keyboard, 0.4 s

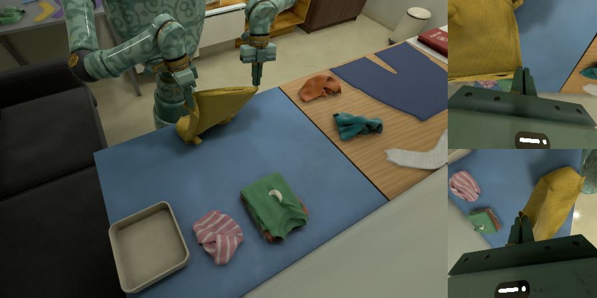R -98 507 519, 19 96 -20, -41 26 87, 3. L 125 510 634, 5 95 -32, 98 1 19, 2. Base. Camera 746, 2 83 56, 100 -2 0

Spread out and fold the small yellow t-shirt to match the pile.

R> d2 f3 s3 z2 L> d1 f3 s3 z2
